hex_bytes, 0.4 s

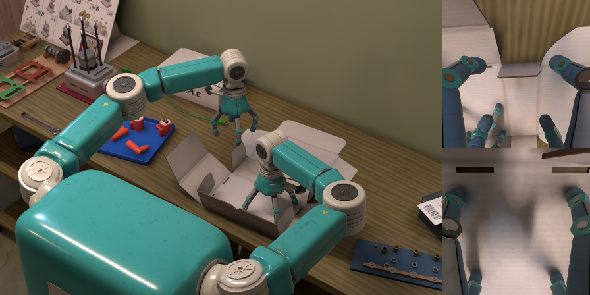R 113 1284 1272, 0 100 0, -98 0 -22, 126, tips 0 -73 123, 73 0 123, 0 73 123, -73 0 123. L 22 1163 1453, 1 100 -2, -16 2 99, 90, tips 0 54 123, 50 0 123, 0 -50 123, -50 0 123. Base. Camera 1296, -1 64 76, 100 1 0

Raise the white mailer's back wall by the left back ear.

80080080080080080012F80080180C8008008008008008008008008007C08088DD80080080063D8007C18007B8800800800848800849800800800800800
